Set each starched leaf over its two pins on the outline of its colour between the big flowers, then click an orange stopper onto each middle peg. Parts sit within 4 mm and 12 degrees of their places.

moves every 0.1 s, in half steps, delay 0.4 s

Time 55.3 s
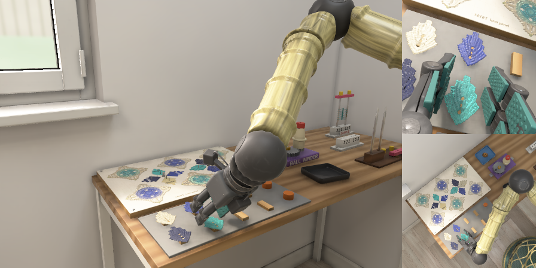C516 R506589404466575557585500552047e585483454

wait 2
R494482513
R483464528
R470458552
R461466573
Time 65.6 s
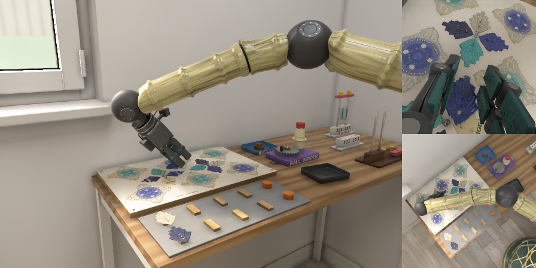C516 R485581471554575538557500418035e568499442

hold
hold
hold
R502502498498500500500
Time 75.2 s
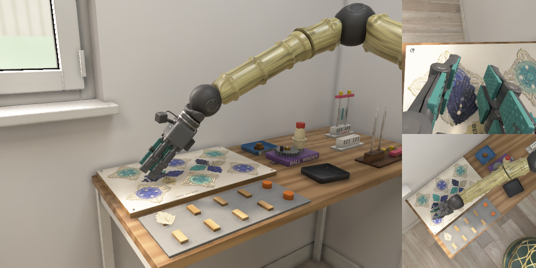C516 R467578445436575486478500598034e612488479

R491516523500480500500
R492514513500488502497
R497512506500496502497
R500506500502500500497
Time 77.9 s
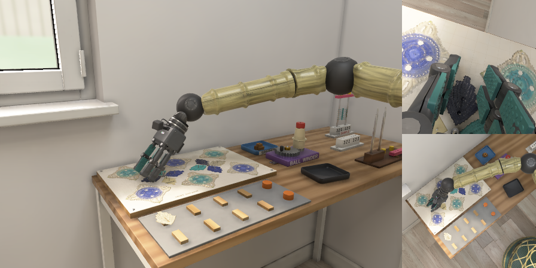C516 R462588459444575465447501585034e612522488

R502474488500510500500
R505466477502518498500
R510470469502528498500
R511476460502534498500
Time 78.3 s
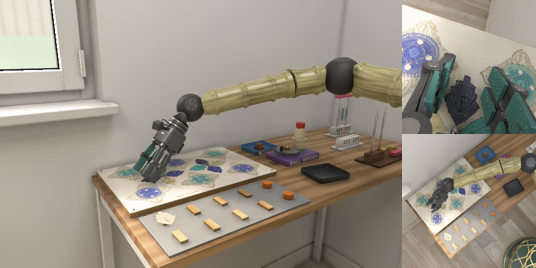C516 R462588459444575465447501585047e612522488

R511482460502534498500e487386461
R511488460501534496500e477378444
R513492462501536496500e469378429
R513494462501538496500e463378414
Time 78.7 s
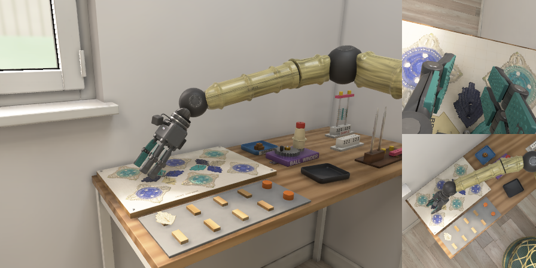C516 R463583454440575473459500591047e613511487

R513492462500538496500e457384400
R513494462500536496500e454396393
R513498462499536494500
R513498462499538494500
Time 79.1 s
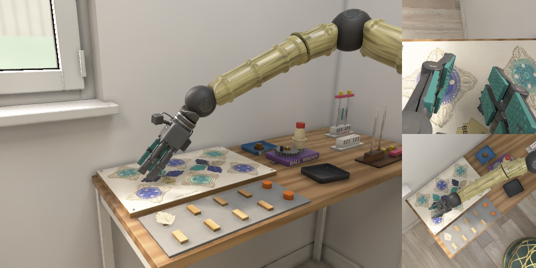C516 R466580446436576490484500599047e609486476

R513500462500538496500
R513500460500536498500
R513500458500536498500
R513502460500536496500
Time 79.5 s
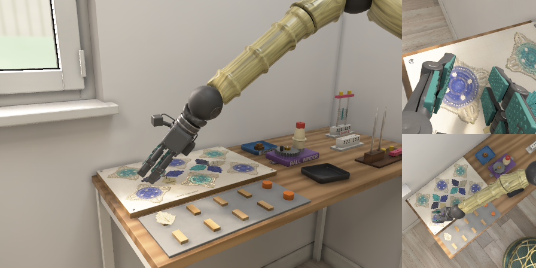C516 R468579439437578504507501600047e600464455

R513502460500536496500
R513504460500536496500
R513504460500536496500e468490439
R513506460498536496500e469492441
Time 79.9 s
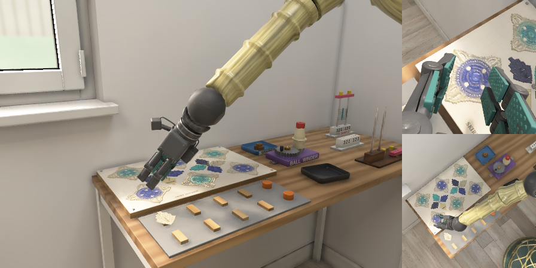C516 R471579430442579520534501594047e594457441

R513508460498536498500e469498447
R513510462500534498500e472504453
R510510467500530498500e475506459
R507510473498524498500e478506468
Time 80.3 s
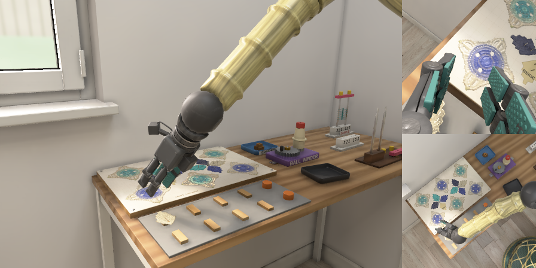C516 R474579421453581536561500579047e587454429

R508512481498518498500
R507512489500512498500
R501508494
R500504498500502500500
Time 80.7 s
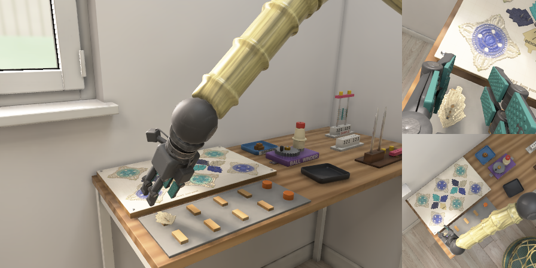C516 R477581413465582545579500561047e581454419

hold
hold
hold
hold
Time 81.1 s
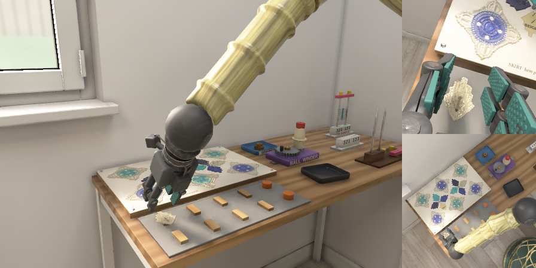C516 R478584410470583547584500554047e578455415

R498510500
R498520500
R498522498
R500516498
R502510500
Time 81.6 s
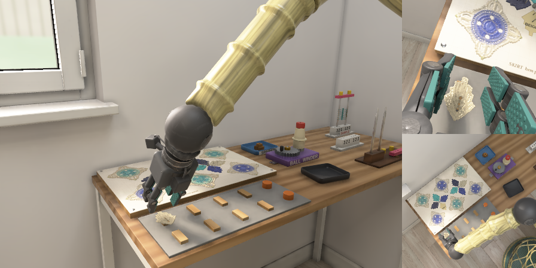C516 R478584410470583547585500553047e578456415

hold
R500502500
R500500498500500500485
hold
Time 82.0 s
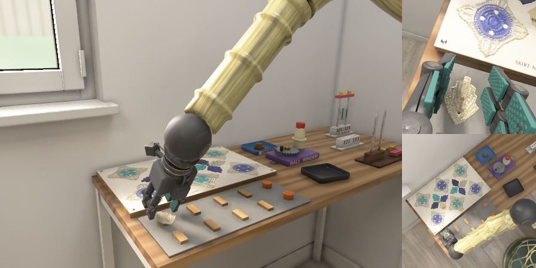C516 R478588409470583547585500553047e576458415

hold
hold
hold
R500500500500500500496
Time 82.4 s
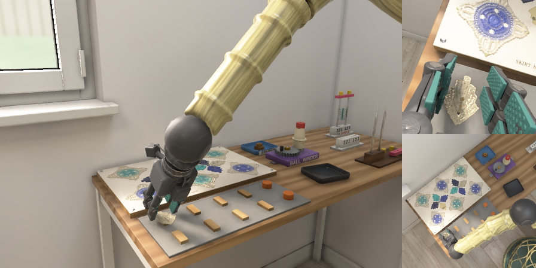C516 R478589410470583547585500553036e576458415

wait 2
R500486504500492500500
R499474508500484500500
R499472512500474500500
R500478516500466500500
R500484518498462500500
R500486518498462500500
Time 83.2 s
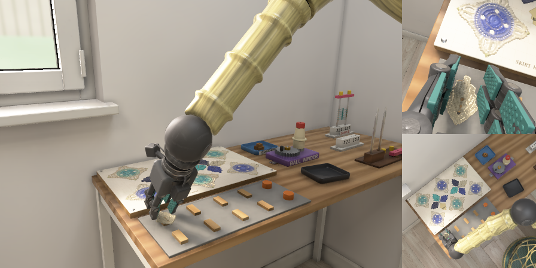C516 R478588410469583547584500555035e577458415

R500488518500462500500
R500490518500462500500
R500492518500462500500
R500492518500462500500
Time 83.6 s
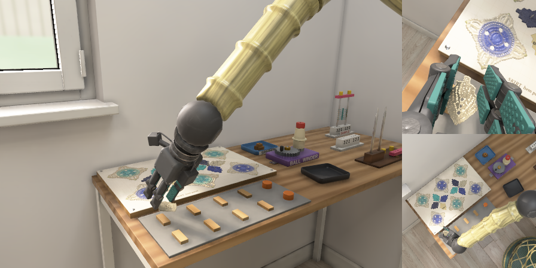C516 R477583413459583538569500573035e584454424

R500494518498462500500
R500494516498462500500
R500494518500462500500
R500494518500462500500
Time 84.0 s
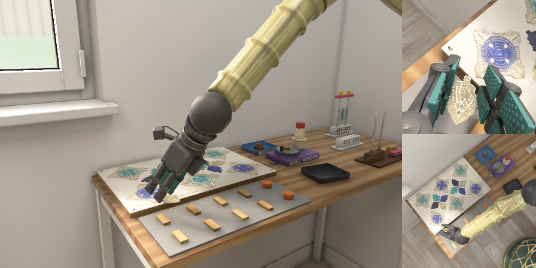C516 R477580417450583525545500589035e591454435

R500494516500462500500
R500496518500460500500
R500498516498460500500
R500498516498460500500
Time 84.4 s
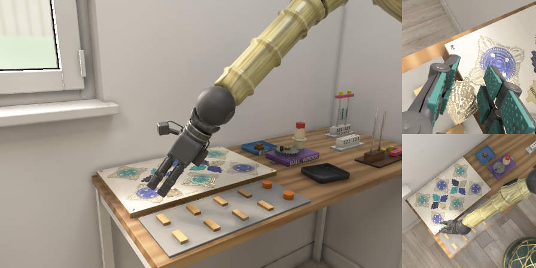C516 R478579421445583510518500598035e598457447

R500496518500462500500
R500496518500460500500
R500498518500460502500
R502500518498460502500
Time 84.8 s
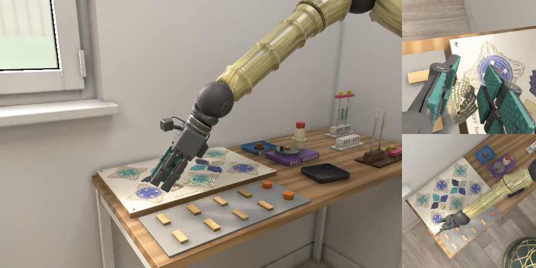C516 R478578425444583494488500599035e606467463

R502498516498462500500
R500498516500462500500
R500498516500460500500
R502500516500460500500
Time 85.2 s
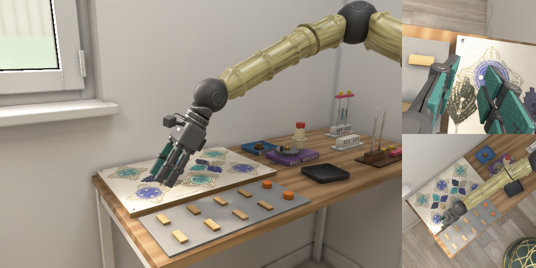C516 R478578429449583478460500592035e613486479

R502500518500462500500
R500500518500462500500
R500500518500462500500
R502502516500462500500
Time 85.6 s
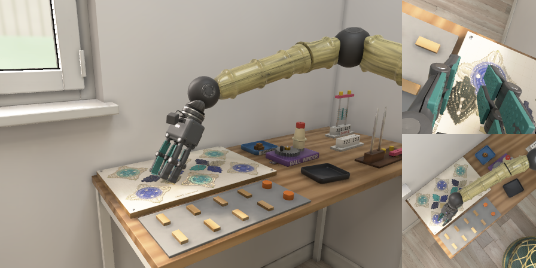C516 R478577433457583464436500576035e615502486

R502502518500462500500
R500502518500462500500
R500502516500460500500
R502502516502462500500
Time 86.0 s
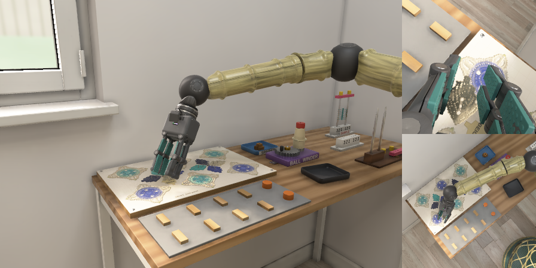C516 R479577437468583454419500558035e613512488

R502502518502462500500
R502502518500462500500
R500504518500462500500
R500506518502462500500
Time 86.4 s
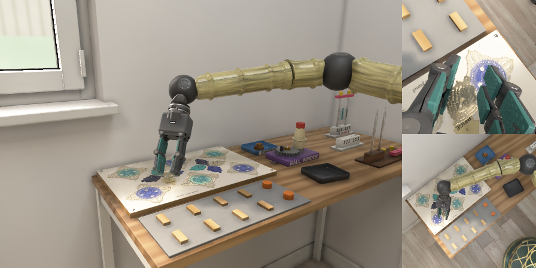C516 R479578441484582446404500528035e607519485

R502506518502462500500
R502506518502462500500
R502506520500462500500
R500508520500462500500
